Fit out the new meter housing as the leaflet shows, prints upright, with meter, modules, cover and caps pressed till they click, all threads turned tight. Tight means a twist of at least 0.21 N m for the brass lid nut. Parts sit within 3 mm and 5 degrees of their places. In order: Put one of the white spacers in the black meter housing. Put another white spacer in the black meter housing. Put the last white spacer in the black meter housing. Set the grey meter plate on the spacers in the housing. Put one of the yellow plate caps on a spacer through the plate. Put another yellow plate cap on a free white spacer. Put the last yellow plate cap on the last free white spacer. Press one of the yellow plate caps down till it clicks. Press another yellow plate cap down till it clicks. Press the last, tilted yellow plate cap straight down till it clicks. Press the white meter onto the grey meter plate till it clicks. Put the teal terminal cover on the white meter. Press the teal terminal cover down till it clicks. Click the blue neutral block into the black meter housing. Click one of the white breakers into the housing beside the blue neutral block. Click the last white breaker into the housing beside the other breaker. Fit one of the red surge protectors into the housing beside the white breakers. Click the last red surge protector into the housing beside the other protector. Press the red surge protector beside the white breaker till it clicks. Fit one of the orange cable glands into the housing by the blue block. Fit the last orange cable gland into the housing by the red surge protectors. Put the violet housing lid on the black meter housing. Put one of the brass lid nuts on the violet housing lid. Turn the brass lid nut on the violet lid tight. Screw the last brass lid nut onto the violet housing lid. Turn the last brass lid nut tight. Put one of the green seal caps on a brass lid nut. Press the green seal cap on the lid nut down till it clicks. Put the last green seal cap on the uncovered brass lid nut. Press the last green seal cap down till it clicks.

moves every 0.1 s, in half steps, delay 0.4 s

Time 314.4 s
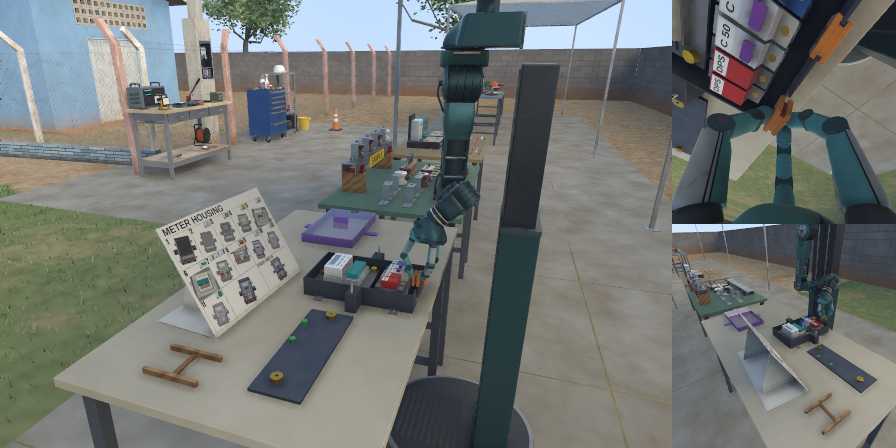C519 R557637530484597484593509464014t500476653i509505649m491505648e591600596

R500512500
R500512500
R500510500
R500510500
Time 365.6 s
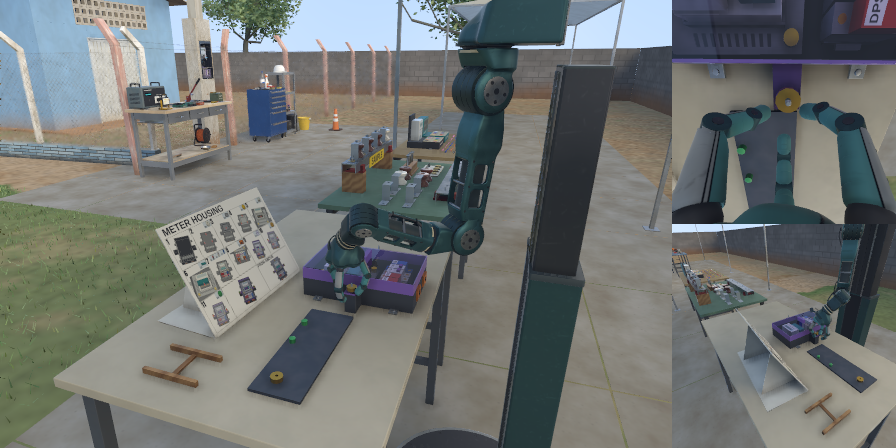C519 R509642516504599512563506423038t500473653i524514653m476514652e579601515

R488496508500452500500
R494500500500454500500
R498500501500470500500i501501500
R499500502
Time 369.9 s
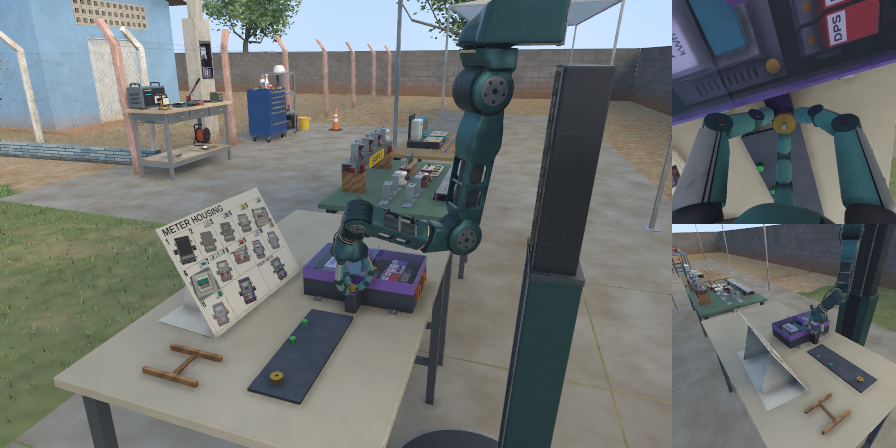C519 R510641523507599510545506411032t500476651i520512651m478513652e578601515

R501500502501468502500
hold
R501500504500498500500
Ri503502500
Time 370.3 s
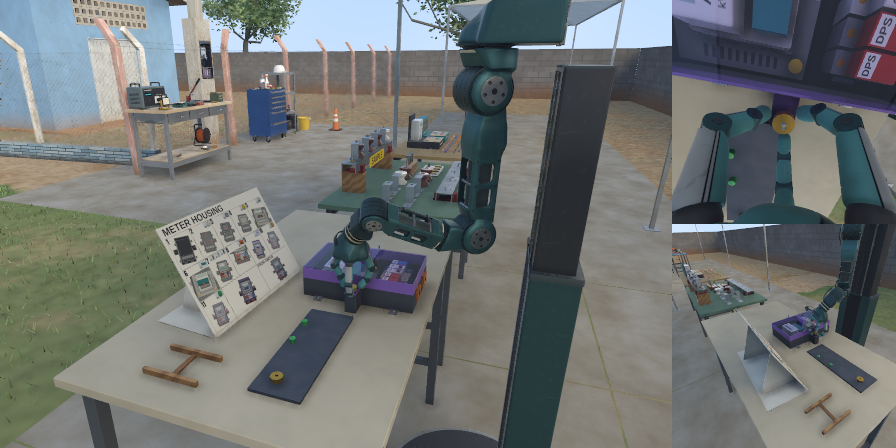C519 R510641523501599512582506444037t500473653i523513652m477513652e588600516

hold
hold
Ri504503501
hold
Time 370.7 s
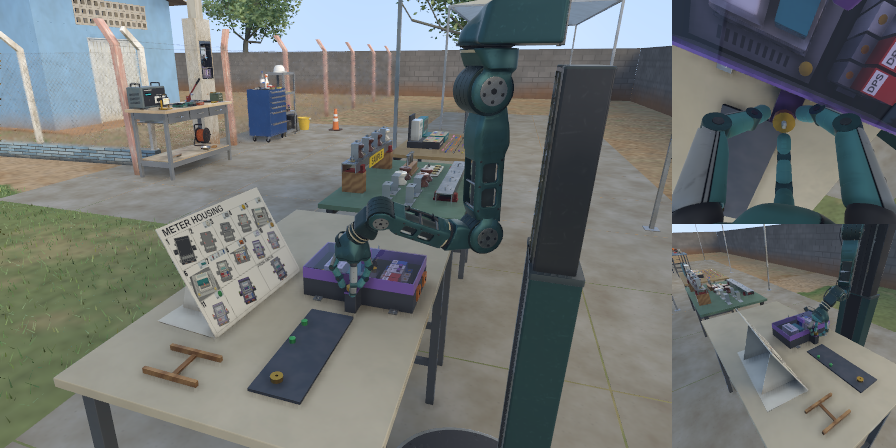C519 R510641523499599513588507452036t500473653i522513652m477513652e589600517

Rt500504500i500500501m503498500
Rt500510500i495497501m508496500
Rt500512500i492495501m510494500
Rt500505498i495497498m506497498
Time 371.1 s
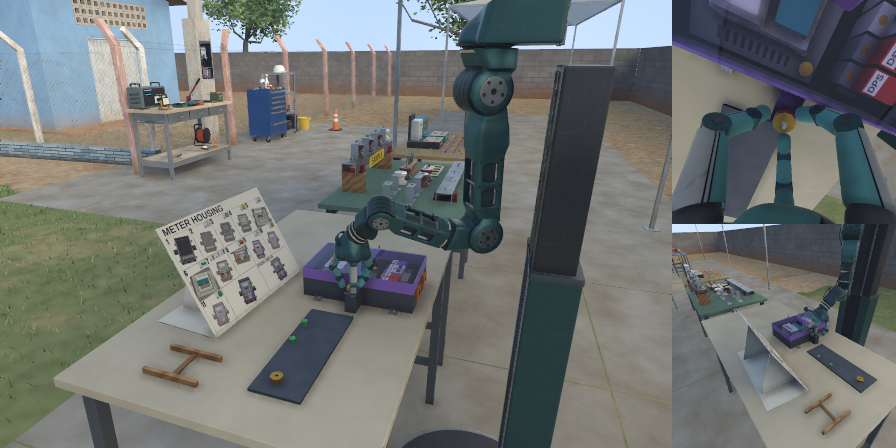C519 R510641523499599512588507452036t500473653i521512651m477513652e589600517

Rt500515492i482489489m519489489
R500502500t500526483i470482476m533481474
R500500500500504500500t500525485i472484479m531482477
R500498500500516500500t500524486i473484481m529483479
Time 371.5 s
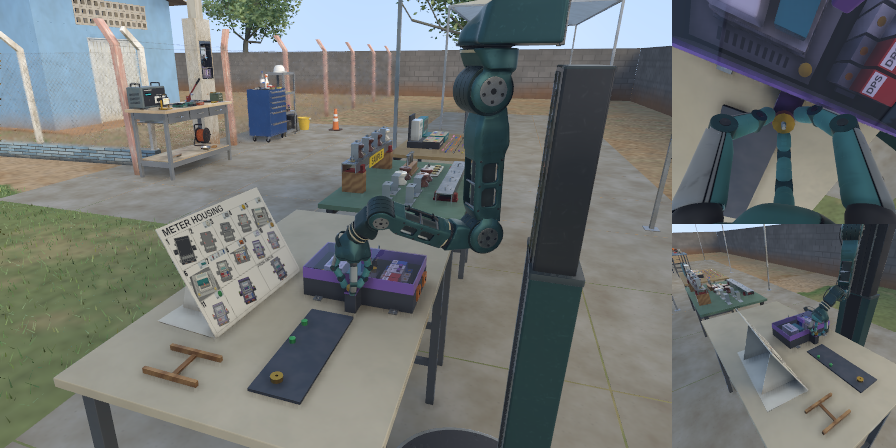C519 R510641523499599512587507452024t500481654i517510653m482511653e589600516

R498498501500530500500
R498498501500536500500
R498498501500536500500
R498498501500536500500
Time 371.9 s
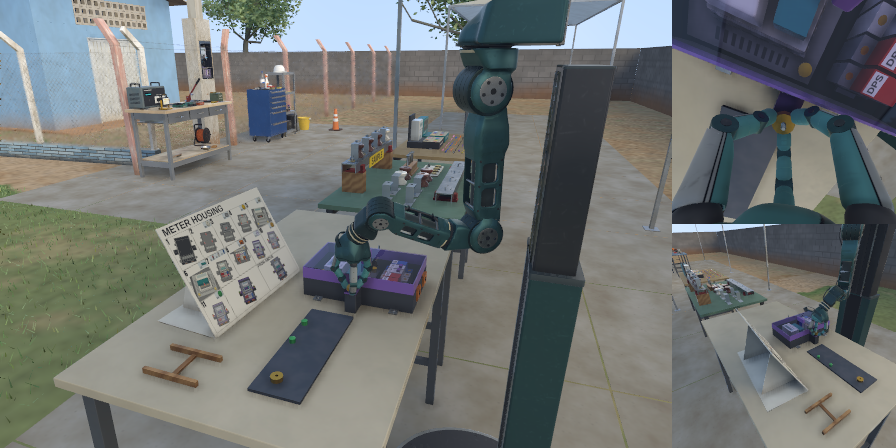C519 R510641523500599512586506450021t500482652i515509651m484510651e588600516

R498498501500536500500t500527483i470483477m532481475
R499498502500536500500t500525485i472483479m530482477
R501498502500536500500t500528482i468481475m534480473
R500498500501536498500t500531479i465479470m537478468
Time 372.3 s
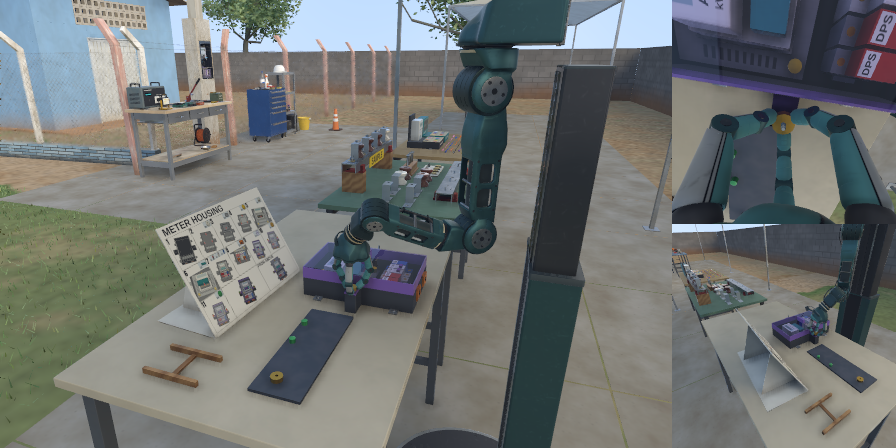C519 R510641523503599511570506429020t500482652i515509651m484509651e583601516

R501498502501534498500t500532478i464479468m538477466
R501498502500522500500m538477466
Rt500531479i463478468
hold
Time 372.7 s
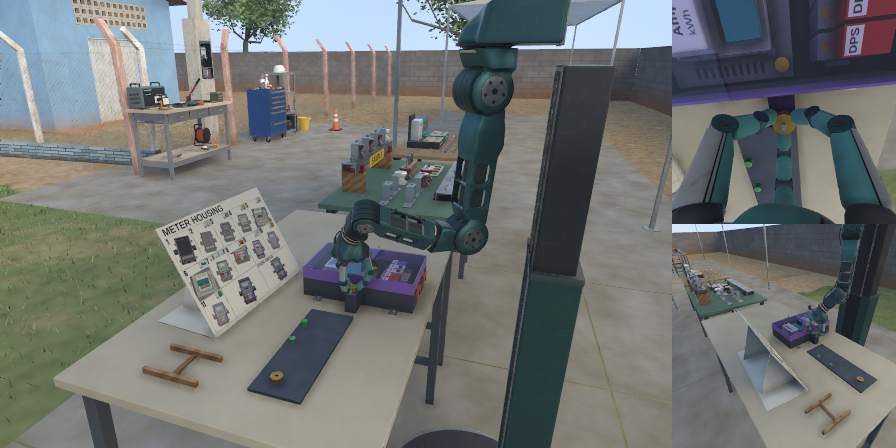C519 R510641523505599510549506413020t500482651i516509651m484510651e577601515

R502500499500500500500
hold
hold
hold
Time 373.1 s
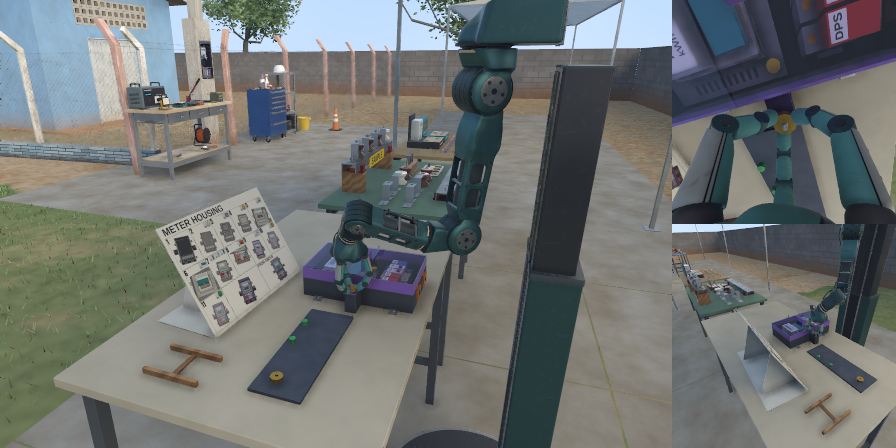C519 R509641524507599509538506408020t500483651i516509651m484509651e575600514

hold
Rt500524486i469482477m530482477
Rt500509496i488493494m512493494
Rt500499500i500500501m500500501
Rt500499500i501500500m499501500
R502500499t500498500i501501500m499501500
Rt500499499i501501499m499501499
Rt500496500i504502500m496502500
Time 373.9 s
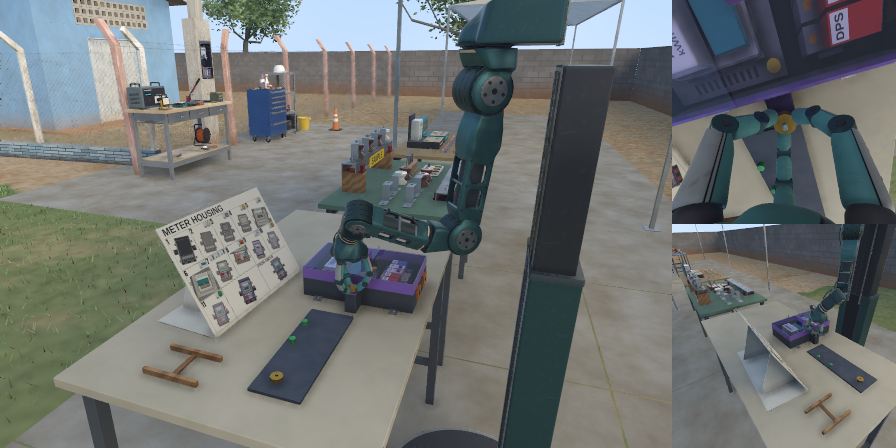C519 R509641524507599509539506408022t500482651i517510652m483510651e576600514

Rt500494500i504502500m495503500
Rt500494501i504502501m495503501
Rm497502501
R500498500500498500500
R500494500502492499500
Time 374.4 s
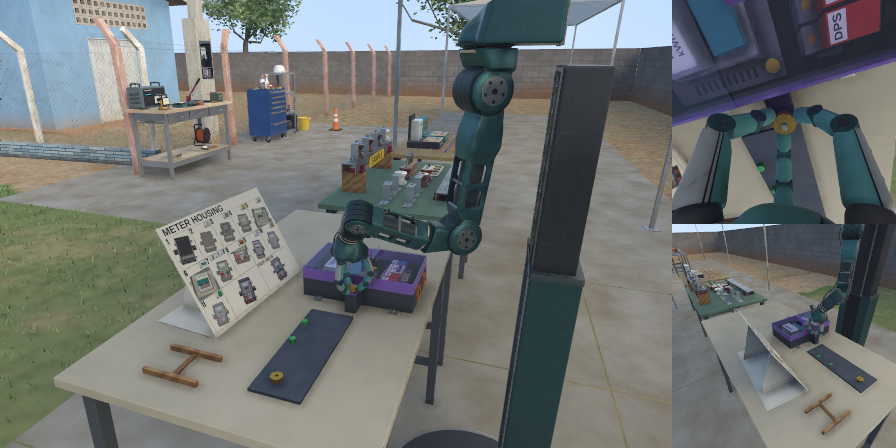C519 R510641524507599509538506408029t500478651i520512652m480511651e575600514

R502490499502486499500
R502484499502482499500
R502478499500482500500
R500472500500488500500
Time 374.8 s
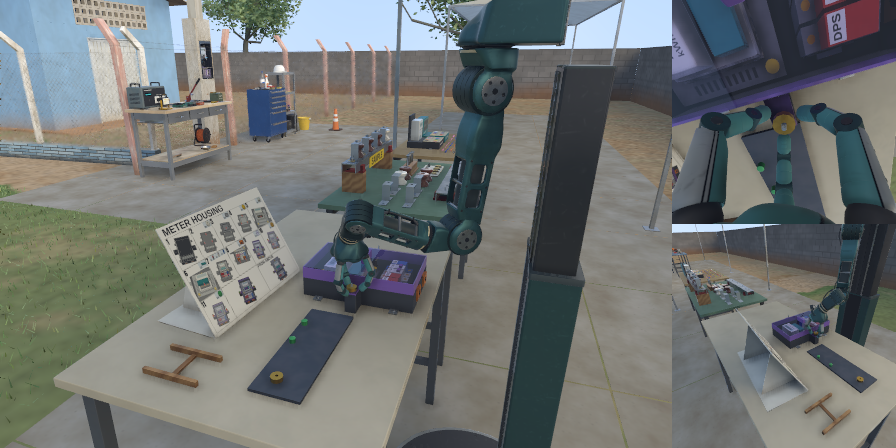C519 R510641523507599509539506408037t500473652i523513652m476514652e576601514

R500470500
R498478501
R498488501
R500494500
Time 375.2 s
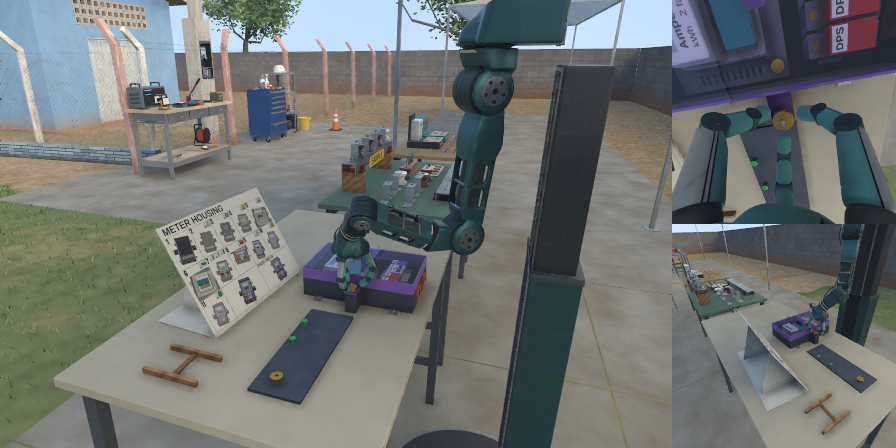C519 R510637523506599511551507414037t500473652i523513652m476514652e577601515

hold
hold
hold
R492504486500494500500
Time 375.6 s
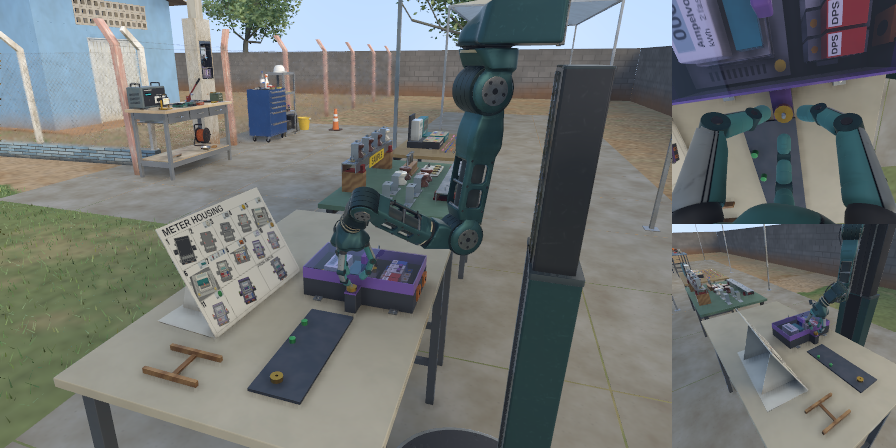C519 R510633523506599511551507414037t500473652i523513652m476514652e576601514

R480508466498486501500
R467512443496476501500
R457516425496468501500
R448518409496460501500
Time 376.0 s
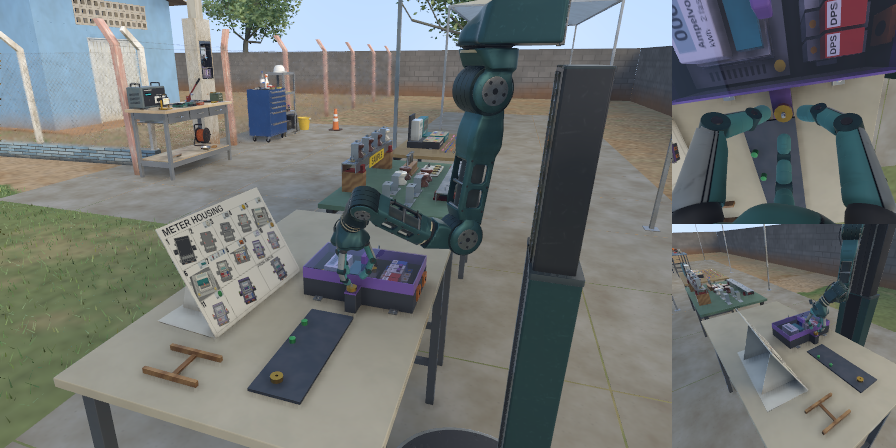C519 R509633522506599511553507415037t500473652i523513652m476514652e576600514

R441520400494456502500
R438522395492454502500
R438522397494454500500
R440520397494454500500
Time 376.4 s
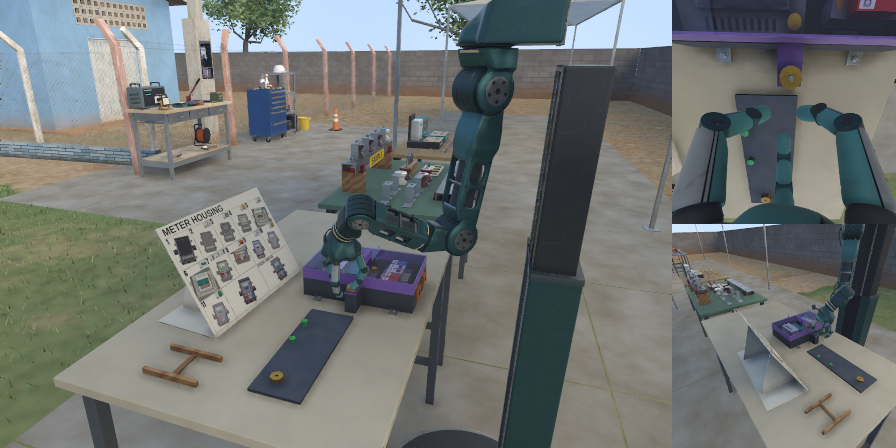C519 R501636507503599510571505429037t500473652i523513652m476514652e570600511

R440520397492454500500
R438522397492454500500
R438522397494454500500
R440520401494456500500
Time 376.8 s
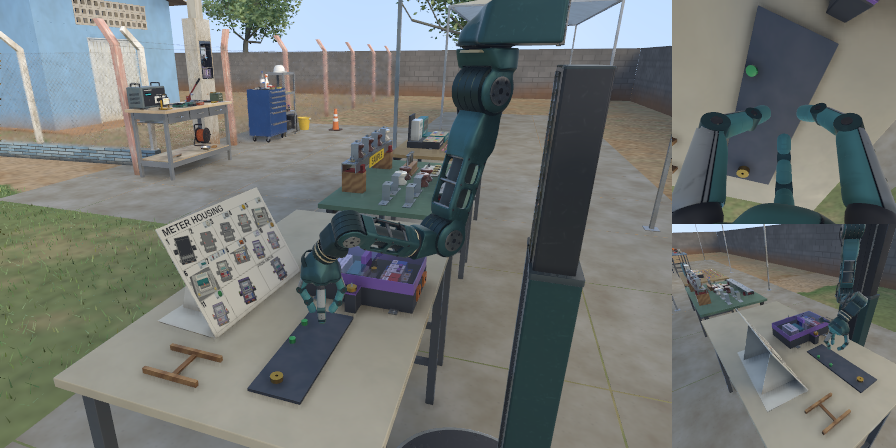C519 R487641484500600507590503457037t500473652i523513652m476514652e560597504

R444518408494458500500
R458512429494468500500
R472508454496480501500
R482506476496488501500
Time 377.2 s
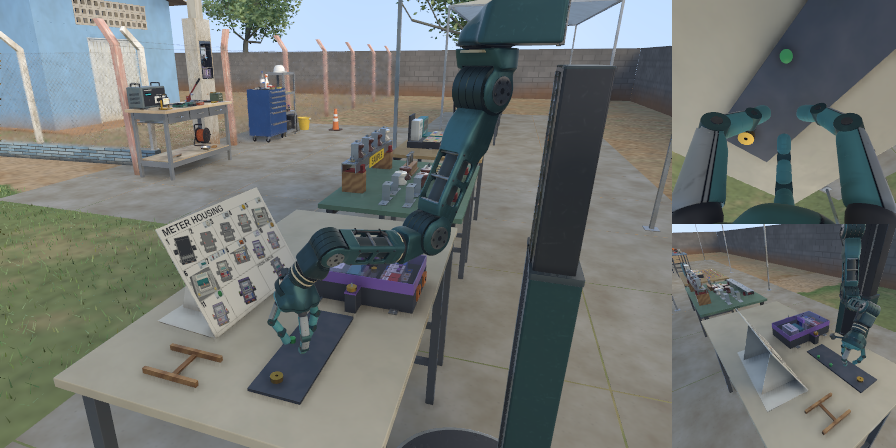C519 R475646462500600503599500490037t500473652i523513652m476514652e548591494

R490502488498492501500
R496500495
R497500497
hold
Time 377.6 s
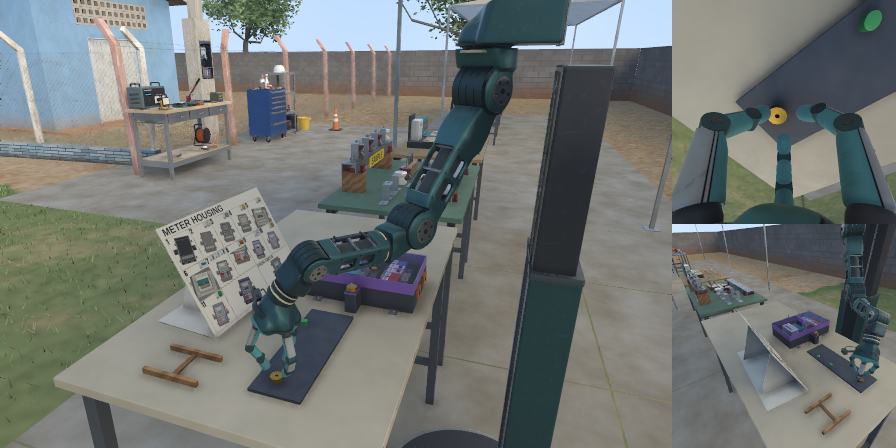C519 R468648450500600501600500508037t500473652i523513652m476514652e540585488

hold
R500500500
hold
hold
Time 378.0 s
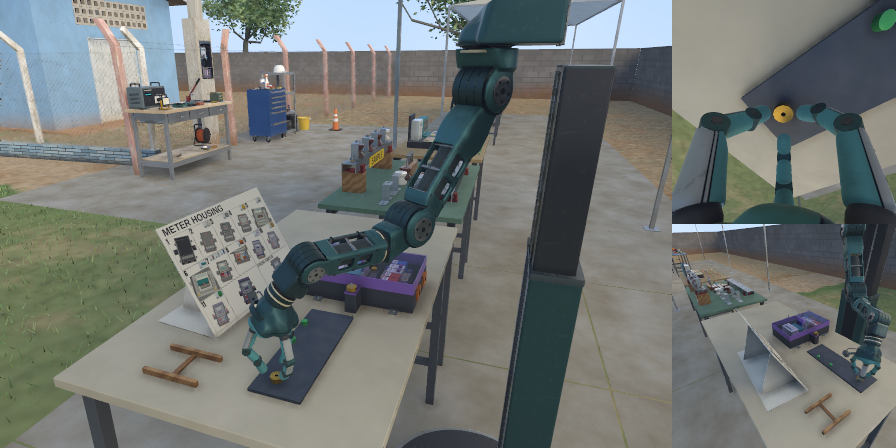C519 R467648449500600500600500510037t500473652i523513652m476514652e539584487

R502504499
R502508499
R500514500
R500518500
R501520502
R501520502
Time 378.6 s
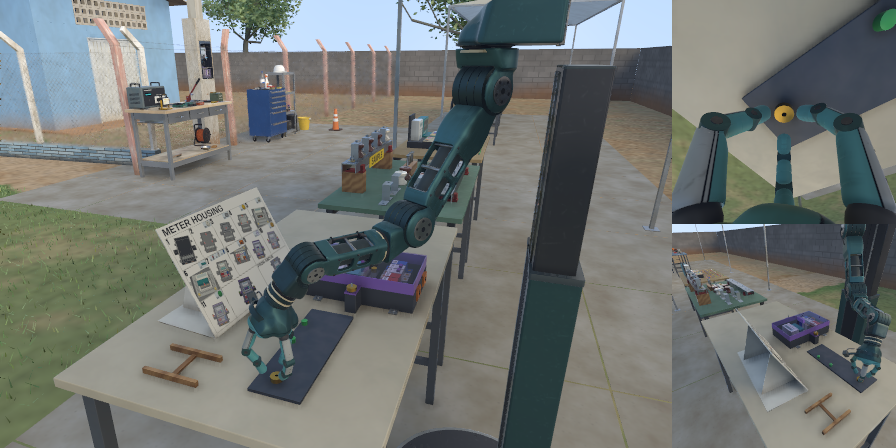C519 R467649449500600500600500509037t500473652i523513652m476514652e539584487

R500512500498500501500
R500506500
hold
hold
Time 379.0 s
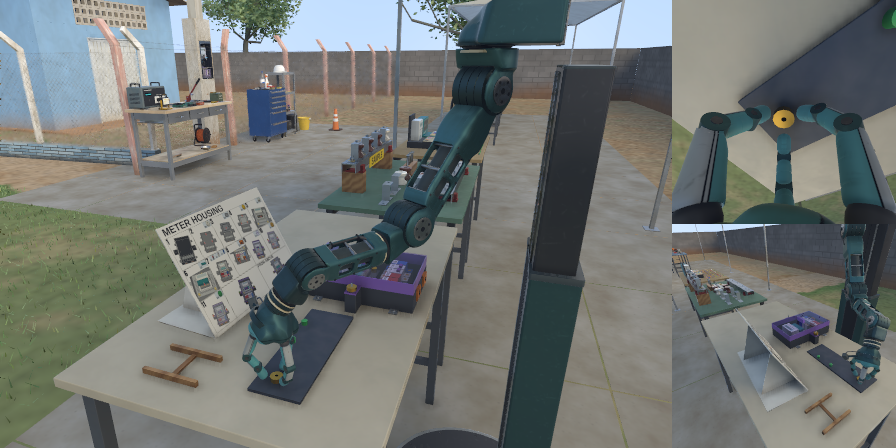C519 R467653449500600500600500509037t500473652i523513652m476514652e539584487

hold
Rt500504501i495497500m505497500
Rt500510501i491495500m510494500
R500500500t500511500i490494500m510494500
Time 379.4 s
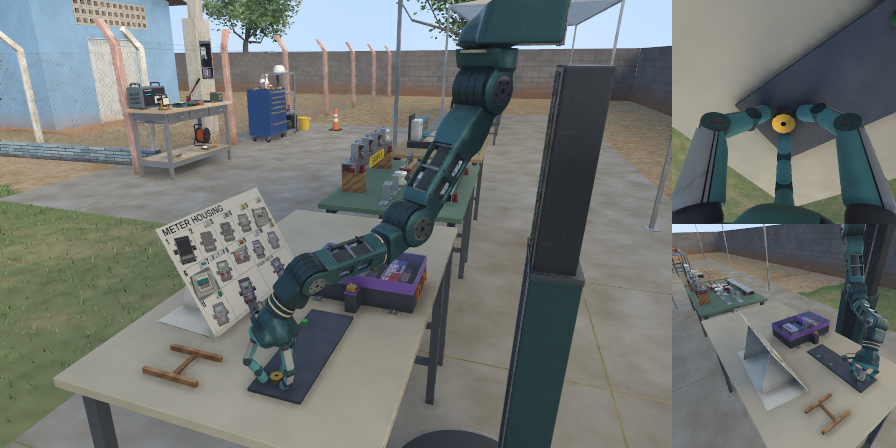C519 R467654449500600500600500510037t500473652i523513652m476514652e539584487

Rt500503499i496498499m504498499
Rt500507496i489494494m510494494
Rt500515491i481489487m519489487
Rt500519490i476486484m523487485
Ri477487485
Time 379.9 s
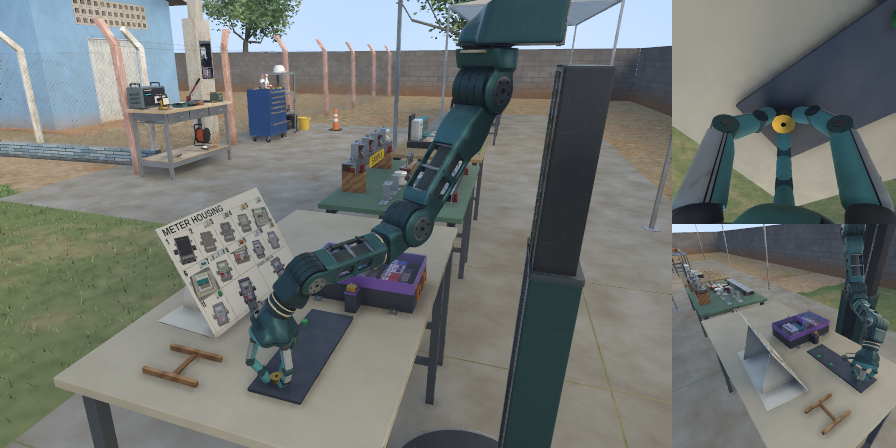C519 R467654449500600500600500510024t500480653i517510653m483510653e539584487

R500490500i478487486m521488487
R500472500
R500446506500502500500i479487486
R502420520500506500500
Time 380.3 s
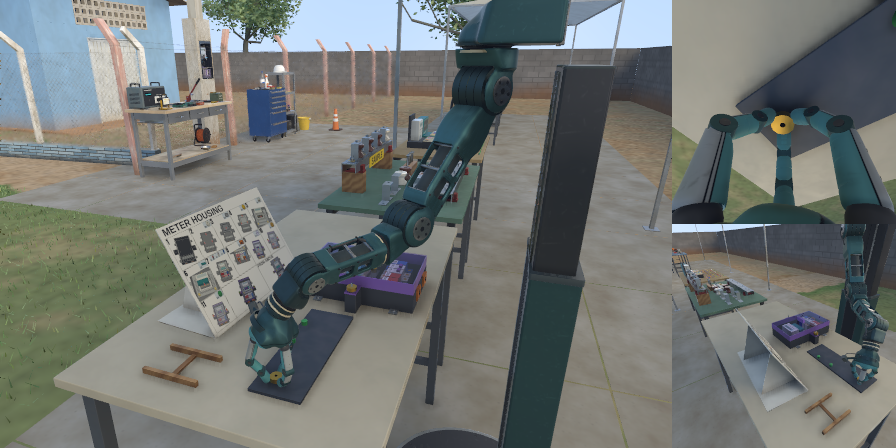C519 R467654449500600500600500510021t500480652i515509651m485509651e539584487

R503410547500512500500t500519490i477486485m522487486
R504418578502522499500
R510436605501532498500
R515456621499536498500
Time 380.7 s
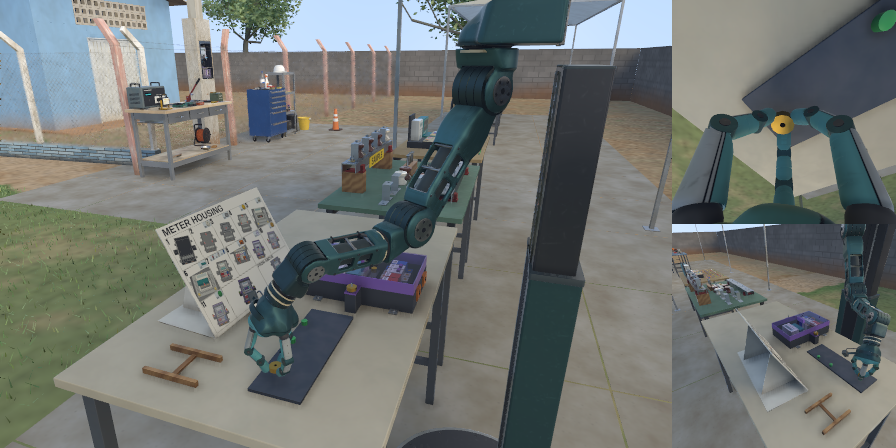C519 R467643451500600499600500507021t500480652i515509651m485509651e541585489

R521474627500538500500
R526488630502540499500
R532496628501540498500
R535500627501540498500t500520489i478486485
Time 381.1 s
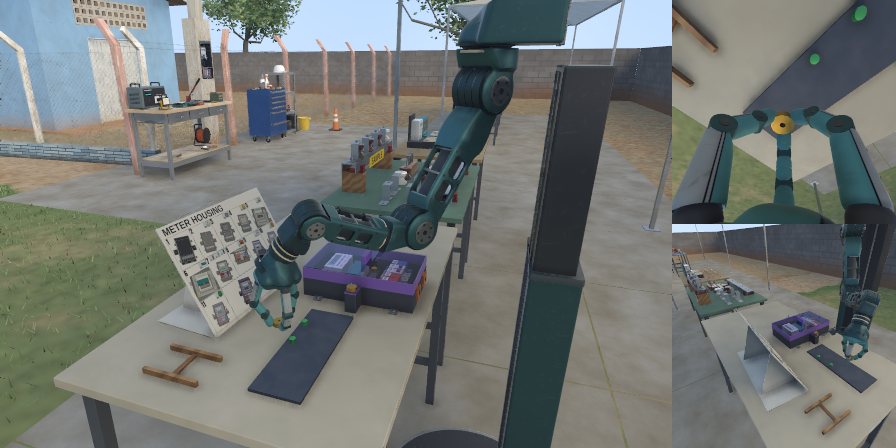C519 R469629471500600499599500487020t500480652i515509651m485509651e544590497

R539500626502540499500i478486485m521486486
R545500624502540499500i478486485m521486486
R550500621502542499500i478485485m521486486
R554500620502542499500i478485485m521486486
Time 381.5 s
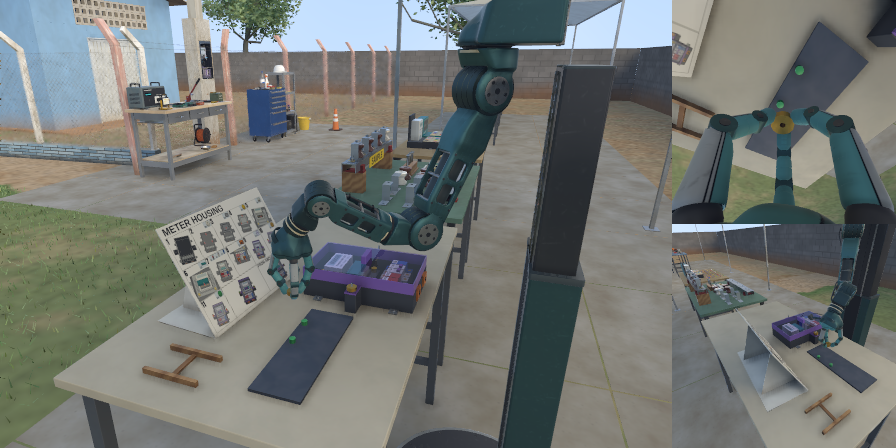C519 R476627499500600499591500458020t500480652i515509651m485509651e551595507

R559500616502540499500i478485485m521486486
R562500613501540498500i478485485m521486486
R566502612501540498500i478485485m521486486
R570502611502542499500i478485485m521486486
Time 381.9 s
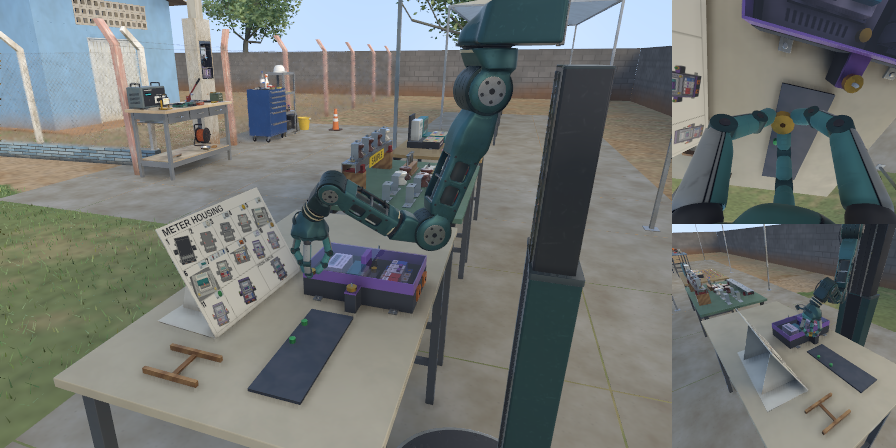C519 R486627525499600499574500433020t500481652i515509651m485509651e559598515

R575500605502542499500i478485485m521486486
R581500603502544499500i478485485m521486486
R582500601502544499500i478485485m521486486
R585500598502544499500i478485485m521486486
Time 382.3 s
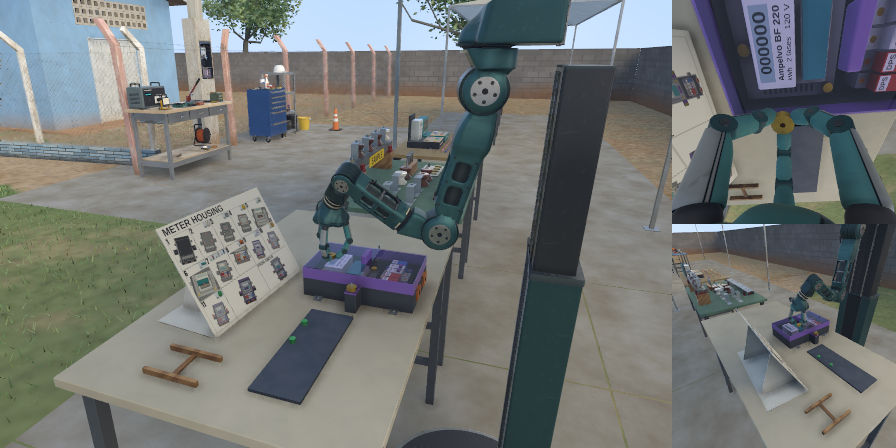C519 R500627550500600499550499413020t500481652i515509651m485509651e566599520

R588500593501546498500i478485485m521486486
R589502589501546498500i478485485m521485486
R573510572501538498500i478485485m521485486
R547524545502524499500i478485485m521485486
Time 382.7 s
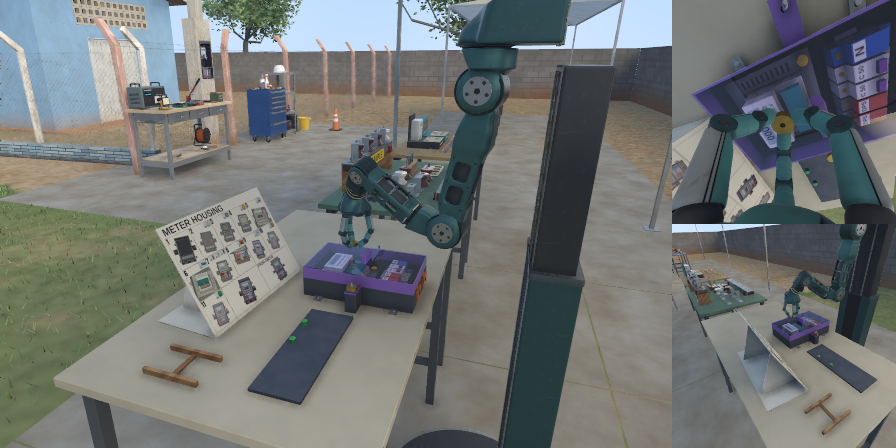C519 R518627572499600499519499402020t500481652i515509651m485509651e571600523

R523526520502512499500i478485485m521485486
R508522506i478484485m521485486
R501512502i478484485m521485486
R498506501i479484485m521485486
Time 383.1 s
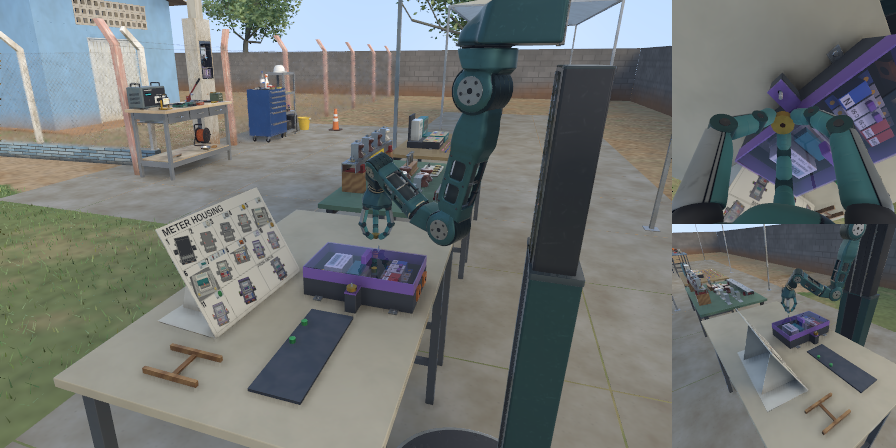C519 R533630587499600499492499400020t500481652i515509651m485509651e572600526

R498502501i479484485m521485486
Ri479484485m520485486
R500500500i479484485m520485486
Ri479484485m520485486
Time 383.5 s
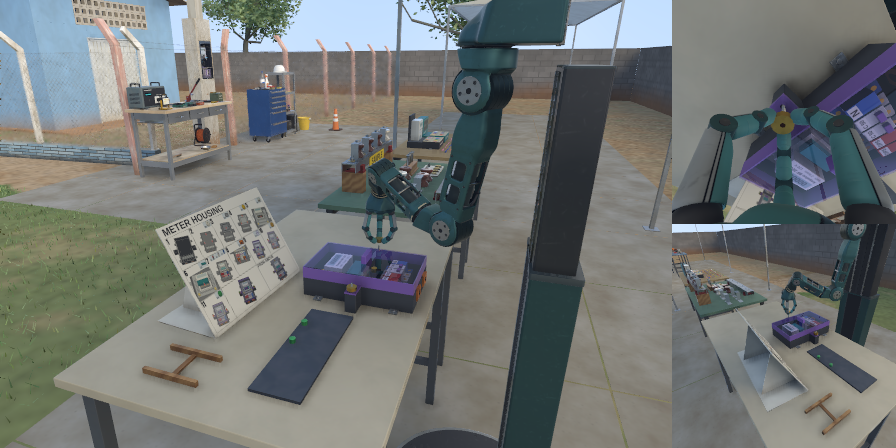C519 R534633588500600500490500401020t500481652i515509651m485509651e573600525

Ri479484485m520485486
Ri479484485m520485486
Ri479484485m520485486
R502502499i479484485m520485486
R503504497i479484485m520485486
R503508495502500499500i479484485m520485486
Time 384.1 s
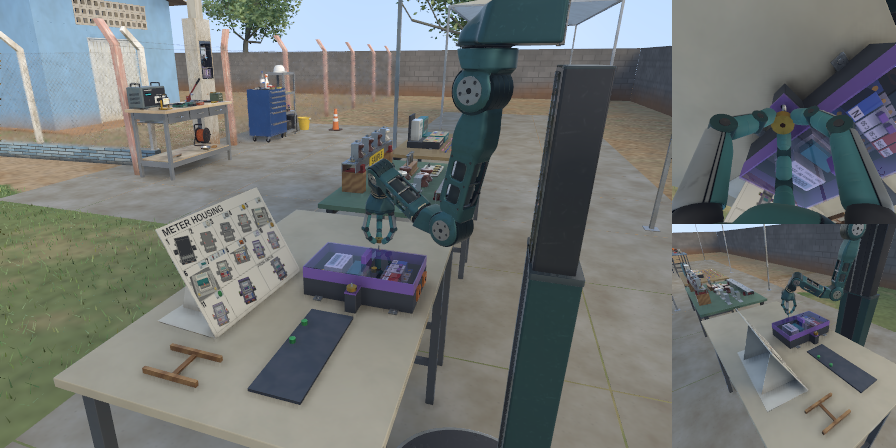C519 R534633588500600500490500401020t500481652i515509651m485509651e573600525

R501510498i479484485m520484486
R499510498i479484485m520484486
R500510500i479483485m520484486
R500512500i479483485m520484486
R500512500i479483485m520484486
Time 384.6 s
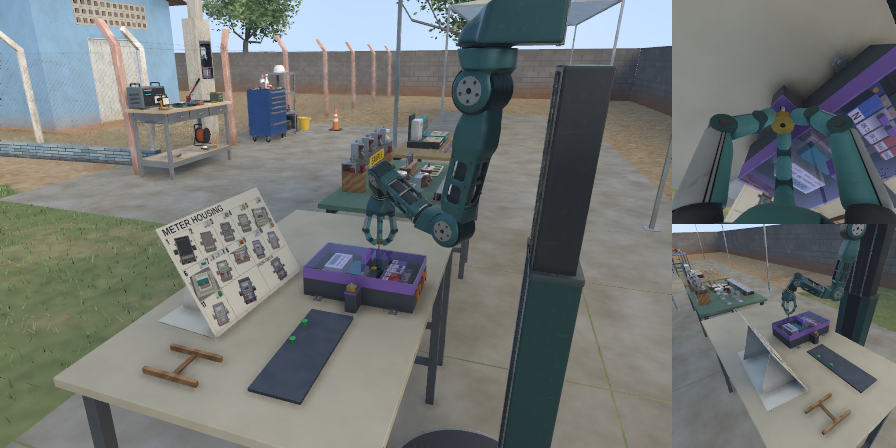C519 R535635587500600501490501401020t500481652i515509651m485509651e574600524

R500512500i479483485m520484486
R500510500i479483485m520484486
R500510500i479483485m520484486
R500510500i479483485m520484486
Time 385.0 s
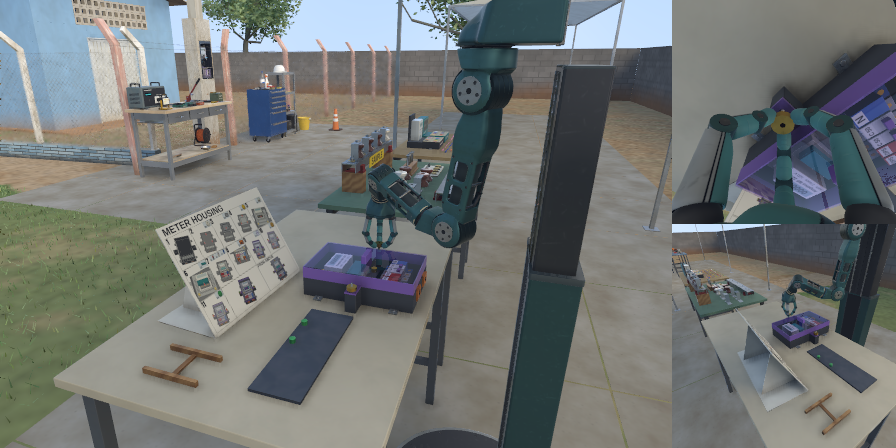C519 R535637588500600501490501401020t500481652i515509651m485509651e575600523

R500510500i479483485m520484486
R500508500500504500500i479483485m520484486
R502504499500522500500i479483485m520484486
R501500498500542500500t500518491i482484487m517485488
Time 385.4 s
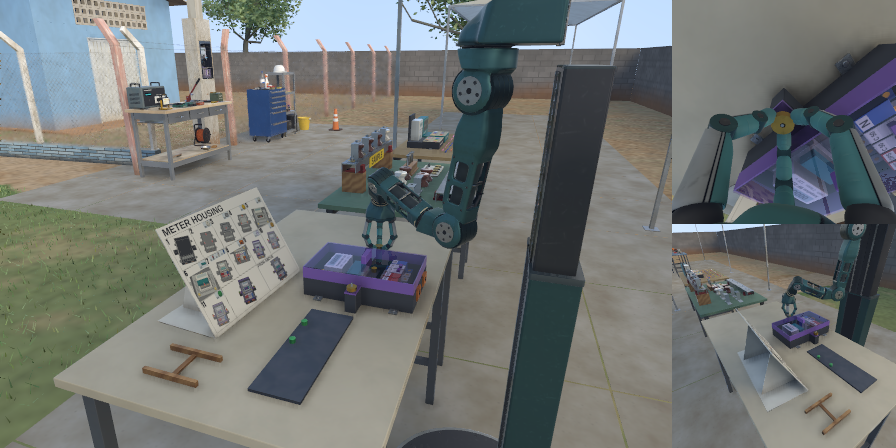C519 R535639588500600501490501401020t500481652i515509651m485509651e575600523

R499500498500556500500t500515492i486486490m513487491
R499500498499560498500t500514493i487487491m512488492
R502500499499546498500t500515492i486486490m513487491
R502500499500530500500i486486490m513487491
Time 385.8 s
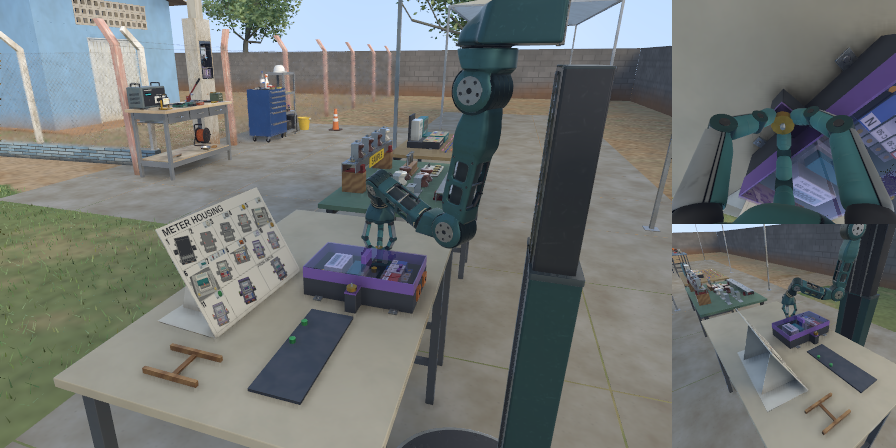C519 R534640588500600501474501403020t500480652i515509651m484509651e574600524

Rt500516492i485486489m515486490
R501500498498504501500t500517491i484485488m516485489
Rt500519490i481484486m519484487
Rt500520490i480483486m520483486
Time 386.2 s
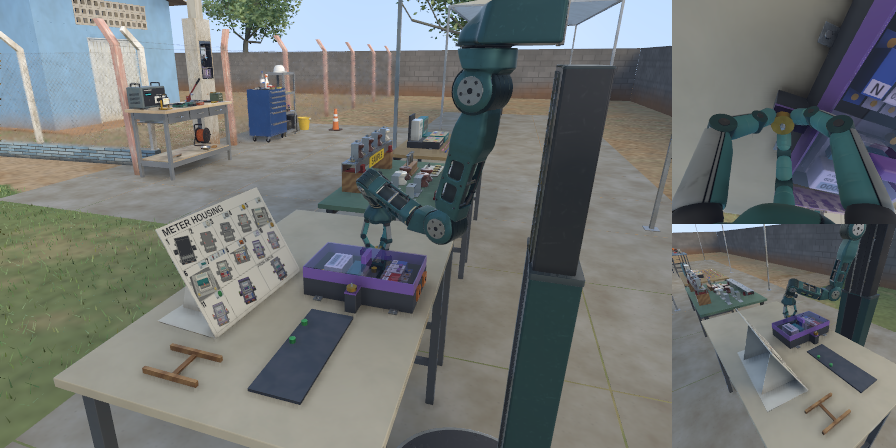C519 R534640588500600501443501418021t500480651i515509651m484509651e570599527

Rt500516492i483487489m517487489
Rt500506498i494495497m506495497
Rt500499500i501500500m499500500
Rt500499500i501501500
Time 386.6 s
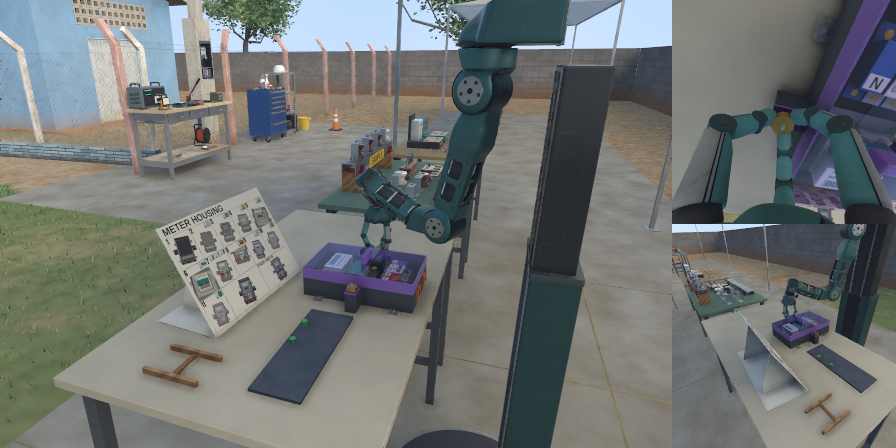C519 R534640588500600500441500419020t500481651i515509651m484509651e569599528

Rt500498500i502501500m499501500
Rt500498500i503501500m499501500
Rt500496500i505503500m497502500
Rt500497500
Rt500499499i506503500
Ri506504501
R499500498500498500500t500501500
R503500497495484504500i507504501
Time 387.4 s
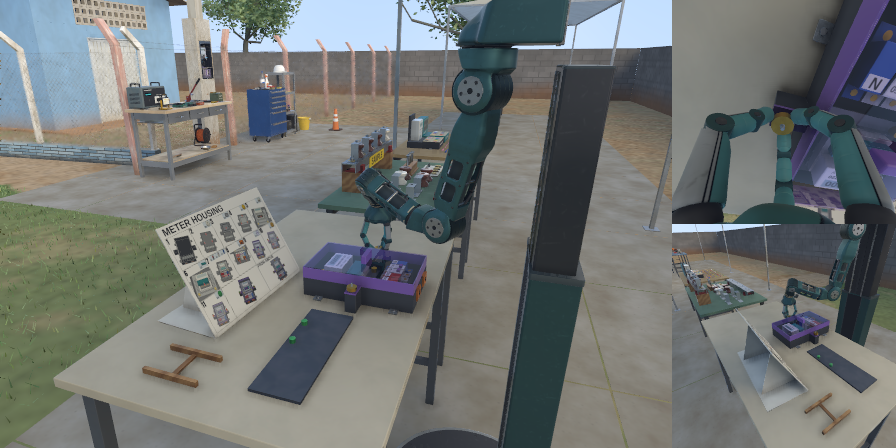C519 R535640588500600500441500419027t500476652i516509651m480511652e569599528

R508500498490468507500
R513500494488464508500
R517498495488470508500t500499500m499500500
R523498522493482504500i499499500
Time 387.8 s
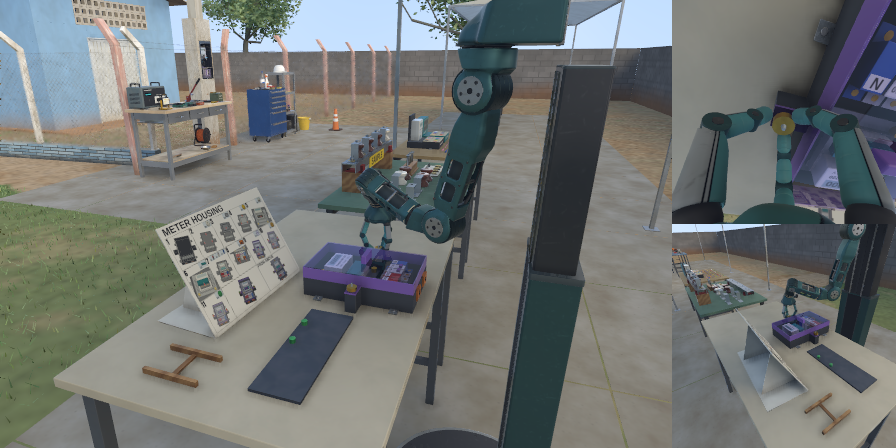C519 R535640588500600499443499418030t500476651i518511651m479512652e570599528

R525500551
R499500554i498499500m507496497
R466500535m511493496
R456500492
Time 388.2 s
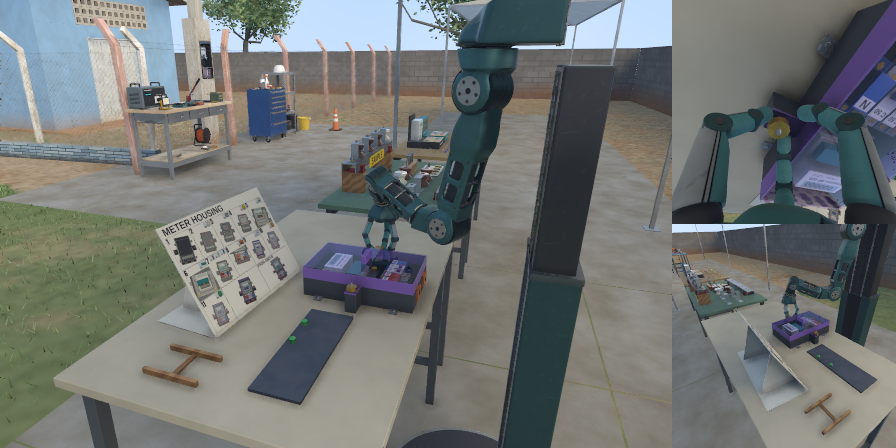C519 R537640587496599489463488408038t500476652i524514651m474515653e572599528

R467500451t500499501i501500501m500500501
R495500441
R526498461
R540500507
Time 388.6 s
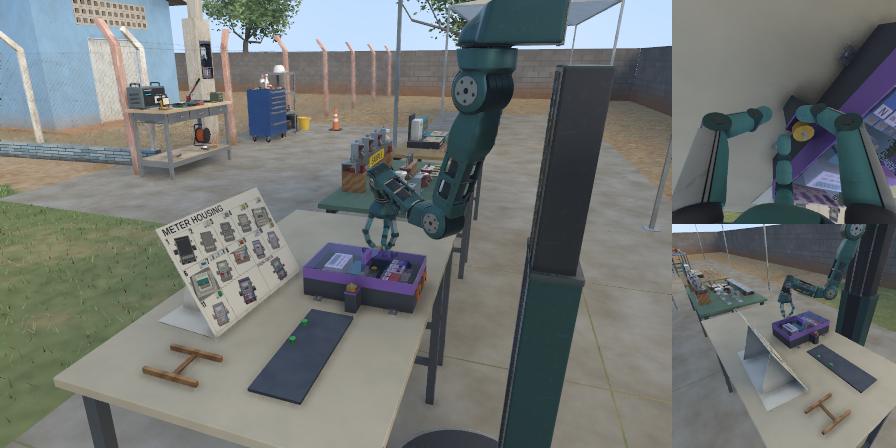C519 R535640596496599489464488407034t500475652i522513651m478512651e568598533

R534502551t500499500m499501500
R503502560
R470500538m508495498
R455498490
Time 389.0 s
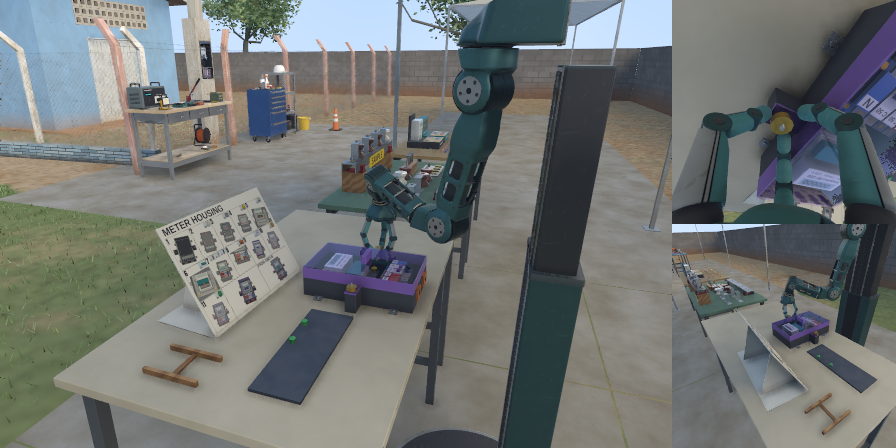C519 R537640587496599489465489407037t500474652i523514652m476514653e572599528

R466500448m501499500
R497500440i501500500
R527498463i496498499
R542500508
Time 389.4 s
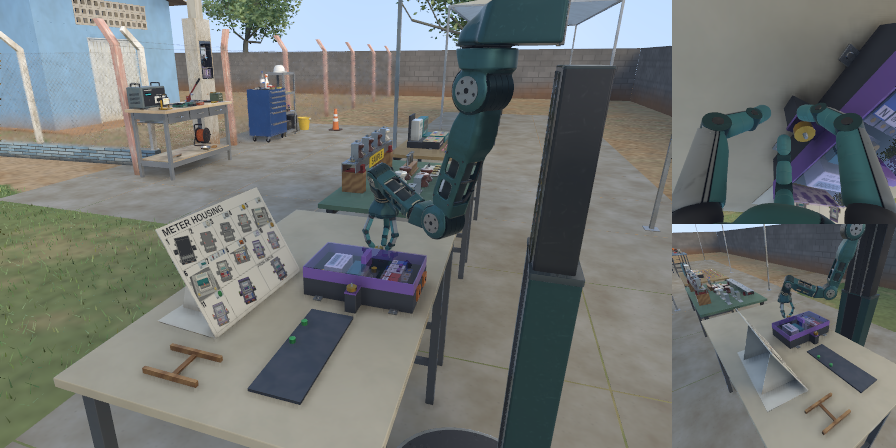C519 R535640596496599489464488407038t500473652i523513652m476514653e568598533

R534502551
R500502558
R467502537m509495497
R455498490
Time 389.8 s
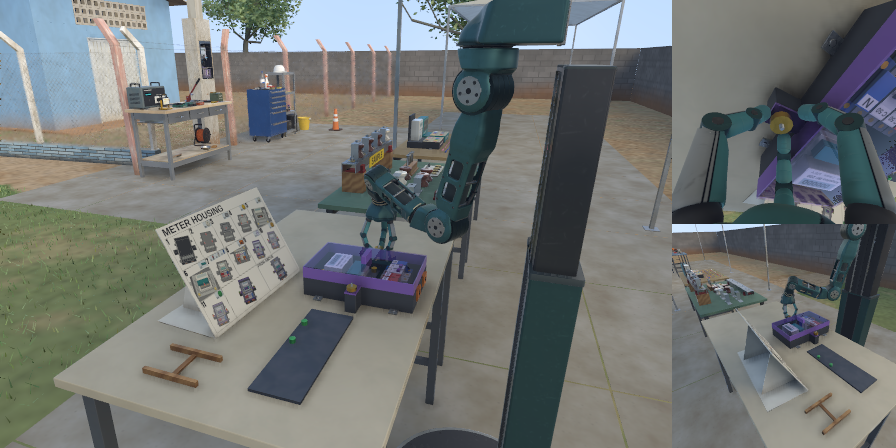C519 R537640587496599490465489407038t500473652i524514652m476514653e572599527

R466498449m501499500
R497500440
R528498462
R542500508
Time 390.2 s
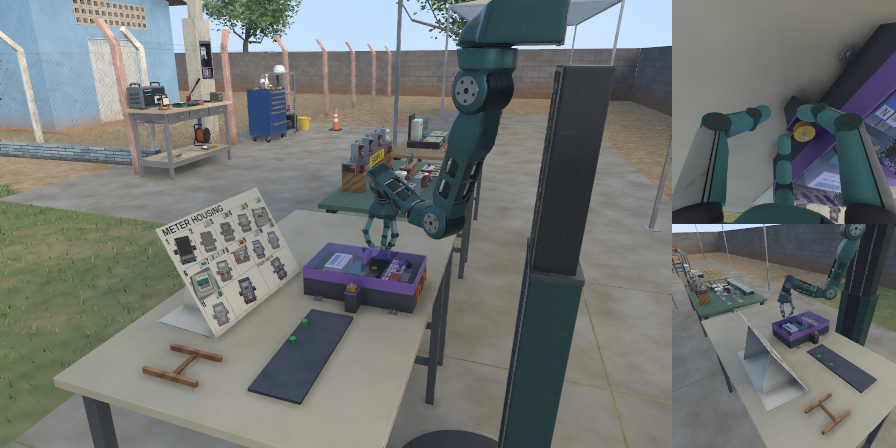C519 R535641596496599489464488407038t500473652i523513652m476514652e568598533

R534502551
R500502558
R467502537m508495497
R455500490
